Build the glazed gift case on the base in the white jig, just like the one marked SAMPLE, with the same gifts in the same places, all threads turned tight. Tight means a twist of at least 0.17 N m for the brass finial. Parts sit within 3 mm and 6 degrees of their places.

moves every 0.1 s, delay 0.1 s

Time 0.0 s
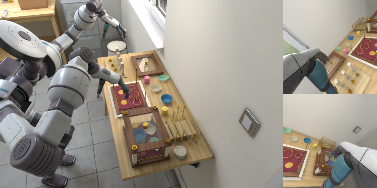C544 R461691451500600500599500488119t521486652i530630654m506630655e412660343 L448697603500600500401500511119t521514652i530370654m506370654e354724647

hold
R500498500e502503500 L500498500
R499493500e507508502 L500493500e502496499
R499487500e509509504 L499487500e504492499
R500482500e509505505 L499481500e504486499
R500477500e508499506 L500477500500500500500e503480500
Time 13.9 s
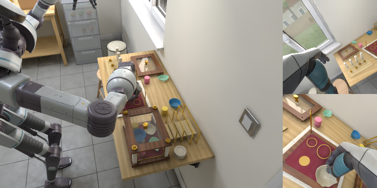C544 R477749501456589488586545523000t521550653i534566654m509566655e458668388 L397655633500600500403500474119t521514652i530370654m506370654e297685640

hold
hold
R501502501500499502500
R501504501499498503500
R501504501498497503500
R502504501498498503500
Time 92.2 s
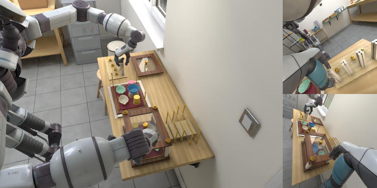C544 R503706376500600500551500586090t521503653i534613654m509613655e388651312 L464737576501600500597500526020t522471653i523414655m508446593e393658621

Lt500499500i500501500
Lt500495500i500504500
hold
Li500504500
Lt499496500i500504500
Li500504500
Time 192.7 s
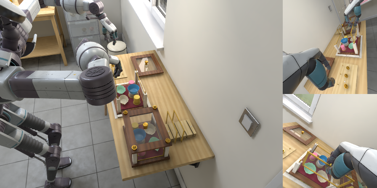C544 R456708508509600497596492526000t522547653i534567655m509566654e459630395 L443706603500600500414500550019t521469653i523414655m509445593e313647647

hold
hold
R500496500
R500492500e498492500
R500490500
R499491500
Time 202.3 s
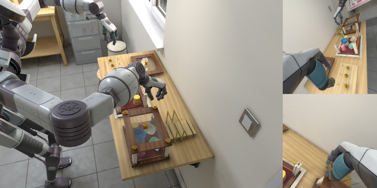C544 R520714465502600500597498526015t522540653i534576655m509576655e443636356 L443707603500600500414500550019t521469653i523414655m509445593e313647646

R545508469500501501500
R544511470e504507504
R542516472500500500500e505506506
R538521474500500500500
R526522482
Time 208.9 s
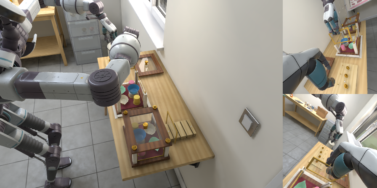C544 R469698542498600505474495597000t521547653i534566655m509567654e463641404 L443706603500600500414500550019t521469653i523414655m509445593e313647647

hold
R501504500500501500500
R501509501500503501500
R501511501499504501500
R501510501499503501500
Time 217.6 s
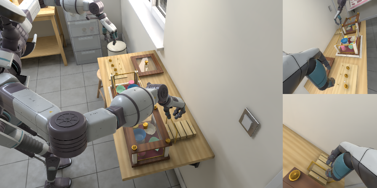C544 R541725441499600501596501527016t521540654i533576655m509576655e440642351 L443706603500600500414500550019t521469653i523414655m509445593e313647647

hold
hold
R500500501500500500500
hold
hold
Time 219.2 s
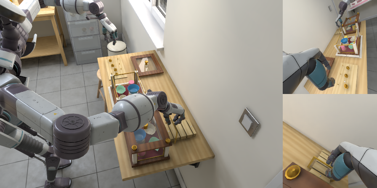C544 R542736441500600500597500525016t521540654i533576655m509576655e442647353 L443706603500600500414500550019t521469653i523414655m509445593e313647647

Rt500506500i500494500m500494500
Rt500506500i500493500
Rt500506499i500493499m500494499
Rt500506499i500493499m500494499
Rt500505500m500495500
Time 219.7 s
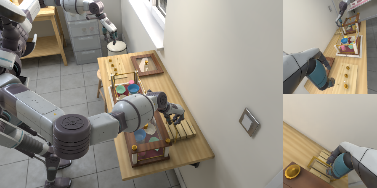C544 R542736440500600500597500525003t521546654i533569655m509570655e441648353 L443706603500600500414500550019t521469653i523414655m509445593e313647647

Rt500502499i500499499m500500499
Rt501505498i499498499m500500499
R500499500t501508497i499497499m500498498
R500489501i499496499
R500478501m500496499e498489498
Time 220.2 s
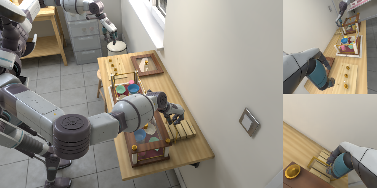C544 R542736440500600500597500525000t521548653i533568655m509568654e441648353 L443706603500600500414500550019t521469653i523414655m509445593e313647647

R500469500500497500500t501508498e496485496
R500462500500494500500i499495498e494484494
R499454502500489500500e493484493
R497449503500484500500e492485492
R493447505500481500500e492487492
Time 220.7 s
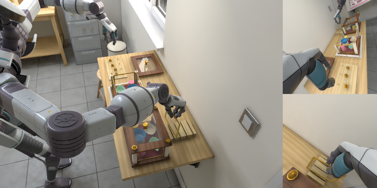C544 R542718441500600500594500534000t521548653i533567655m509568655e439640350 L443706603500600500414500550019t521469653i523414655m509445593e313647647

R490446508501479500500e493486494
R485449512501478500500
R481451516501477500500
R474460520500476501500
R470463524500475501500
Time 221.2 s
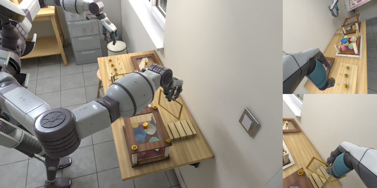C544 R535691446502600501574498567000t521548653i533567655m509568655e435634347 L443706603500600500414500550019t521469653i523414655m509445593e313646646

R465471528501475501500e503495503
R461480531501475501500e505497505
R459489533501475501500e506500507
R457497534501475501500e508503509
R457505535501476501500e509506510
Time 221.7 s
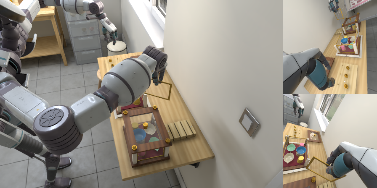C544 R516677461502600503536497593000t521548653i533567655m509568655e436633349 L443706603500600500414500550019t521469653i523414655m509445593e313647646

R458511534501476501500e510508511
R459517533501477501500e512509514
R460523532501478502500e513512515
R463529528501480502500i499496499m499496498e513516515
R469532524501483501500e513517516
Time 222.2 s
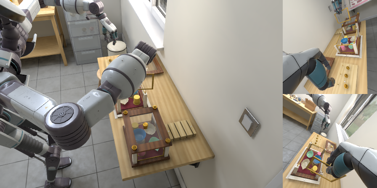C544 R493683479501600504494496600000t521548653i533567655m509568655e442636355 L443706603500600500414500550019t521469653i523414655m509445593e313647647

R479531516500488501500e509515511
R490526508500493501500e505512506
R496515502e502508502
R499505500e501504501
hold
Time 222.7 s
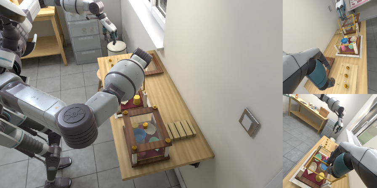C544 R484697487499600505475495597000t521548653i533567655m509568654e446643360 L443706603500600500414500550019t521469653i523414655m509445593e313647647

hold
hold
hold
hold
R501503500500500501500
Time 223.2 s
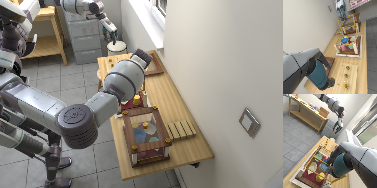C544 R484697487499600505475495597000t521548653i533567655m509568654e446644360 L443706603500600500414500550019t521469653i523414655m509445593e313647647

R501507500500500502500
R502509500500500503500
R503508500500500503500
R502507501500500503500
R501507501500501502500e501500502
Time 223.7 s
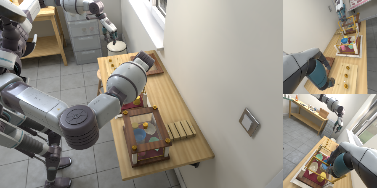C544 R485701487494600505475494597000t521548653i533567655m509568654e447646361 L443706603500600500414500550019t521469653i523414655m509445593e313647647

hold
R501501500
hold
R500500500
hold
hold
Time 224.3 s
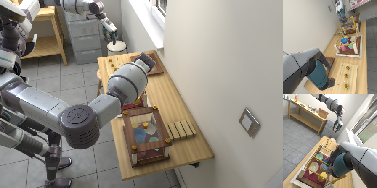C544 R485702487493600505476494597000t521548653i533567655m509568654e447646361 L443706603500600500414500550019t521469653i523414655m509445593e313647647

R500500500500500501500
hold
R500500500
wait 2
R499500500
R499502500
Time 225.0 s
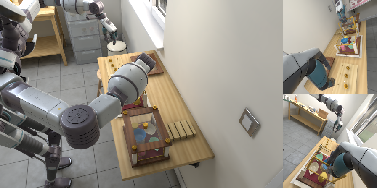C544 R485702487492600505476493597000t521548653i533567655m509568654e447646361 L443706603500600500414500550019t521469653i523414655m509445593e313647647

R500504499
R500504499
R501503500
R501503501
R500503500500500499500
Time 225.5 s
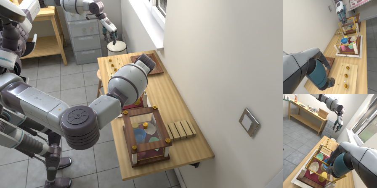C544 R485704487492600505476493597000t521548653i533567655m509568654e447647361 L443706603500600500414500550019t521469653i523414655m509445593e313647647

R498504499500500498500
R497504499501500497500
R497504499501500497500
hold
hold
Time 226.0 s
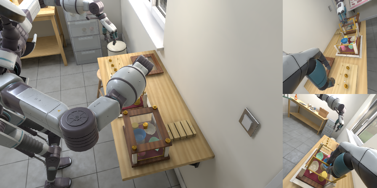C544 R484706486496600506476493597000t521548653i533567655m509568654e446648360 L443706603500600500414500550019t521469653i523414655m509445593e313647647

hold
hold
hold
R499508500
R498517500
R499525500e501508501
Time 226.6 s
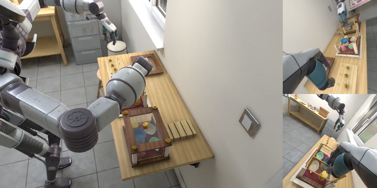C544 R484709486496600506476494597000t521548653i533567655m509568654e446648360 L443706603500600500414500550019t521469653i523414655m509445593e313647646

R500529500e501508501
R500531500e500511500
R500530500e501513502
R500528500e501512502
R499525500e501511502
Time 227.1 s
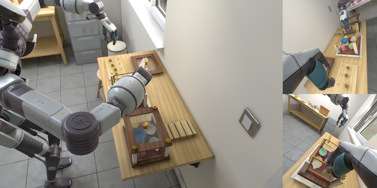C544 R484724486496600506476494597000t521548653i533567655m509568654e447654360 L443706603500600500414500550019t521469653i523414655m509445593e313647647

R500517500e499507499
R500512500
R500508500
R500507500
R500504500
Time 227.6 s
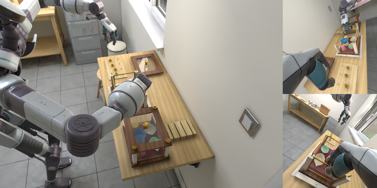C544 R484732486496600506476494597000t521548653i533567655m509568654e447658361 L443706603500600500414500550019t521469653i523414655m509445593e313647647

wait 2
Rt500505498i500497498m500497498
Rt500502500i500499500m500499500
Rt500499500i500501500m500501500
hold
Rt500499500i500501500m500501500
Rt500499500i500501500m500501500
Rt500497500i500503500m500503500
Rt500493500i500507500m500507500
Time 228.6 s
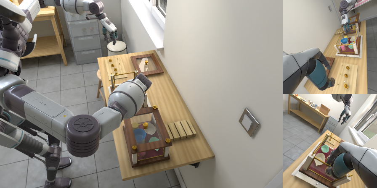C544 R484733486496600506476494597002t521546653i534569655m509569655e447659361 L443706603500600500414500550019t521469653i523414655m509445593e313647647

Ri500508500m500507500
hold
Ri500502500
hold
hold
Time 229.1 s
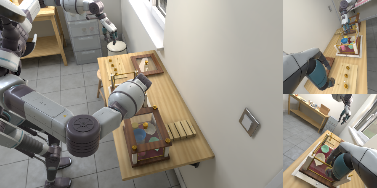C544 R484733486496600506476494597017t521540653i534577655m509577655e447659361 L443706603500600500414500550019t521469653i523414655m509445593e313647647

hold
R500487500t500497500i500503500m500502500 L497500511
R501475503500501499500t500494500i500506500m500506500 L494500523
R504471517500503499500t500491500i500509500m500509500e506484509 L491500534
R505477533500505500500t500490500i500510500m500510500e514484523 L489500538
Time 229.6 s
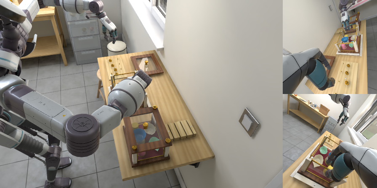C544 R485726487497600506477494597024t521536653i533580655m509580655e447657361 L441706609500600500414500550019t521469653i523414655m509445593e310648646

R509484546499507500500e519487534 L491500534
R511491552499508500500e520490540 L495501525
R511495553500508499500e519489543 L498500513
R511497552500509499500e517489544
R510499552500510499500e515489545
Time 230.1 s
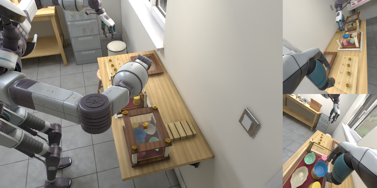C544 R490720513497600505490495599041t521527653i533589655m509589655e456650379 L438706622500600500414500550019t521469653i523414655m509445593e305649646

R510500553500510499500e514491548
R510502554500510499500e512490550
R510504554499510499500
R511504554500510498500
R511505553500510498500e504492551
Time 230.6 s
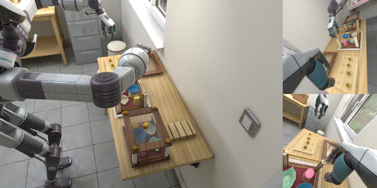C544 R495720541497600503509497600041t521527653i533589655m509589655e463645405 L438706622500600500414500550019t521469653i523414655m509445593e305649646

R511506552500511498500e502491554 L500500500
R511506553499511498500e499493556
R510510553499510499500e497499558
R510510553500510499500e494500557
R510512552500510498500e491504557
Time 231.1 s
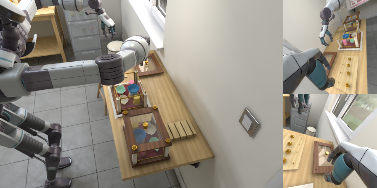C544 R501724570498600501527499596041t521527653i533589655m509589655e464642435 L438706622500600500414500550019t521469653i523414655m509445593e305649646

R511512551500510498500e488508558
R510515551500510499500
R510518550500509498500e483530555
R510523548500508498500e479544553
R509527542499508498500e474548549
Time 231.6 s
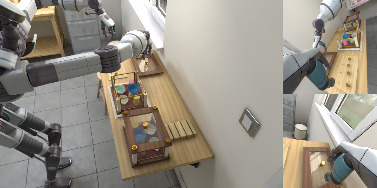C544 R507731597498600500543500590041t521527653i533589655m509589655e457651466 L438706622500600500414500550019t521469653i523414655m509445593e305649646

R506527528500506498500e479539538
R503525514500504498500e485528522
R503514504e493515509
Re499506501
hold
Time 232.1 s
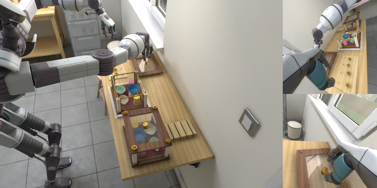C544 R509742608499600500550501586041t521527653i533589655m509589655e448669484 L438706622500600500414500550019t521469653i523414655m509445593e305649646

R500501500500500500500
hold
hold
hold
hold
hold
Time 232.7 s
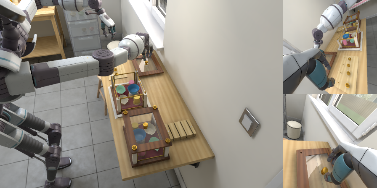C544 R509742608499600500550500586041t521527653i533589655m509589655e448669484 L438706622500600500414500550019t521469653i523414655m509445593e305649646

hold
R500508501
R500516501e495516503
R499520501e494519503
R501519500
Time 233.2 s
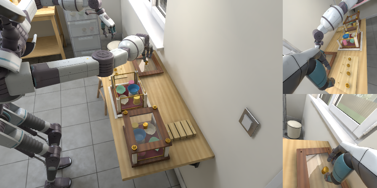C544 R509745608499600500550501587041t521527653i533589655m509589655e447672485 L438706622500600500414500550019t521469653i523414655m509445593e305649646

R501517500
R500515500
R499509500
hold
hold
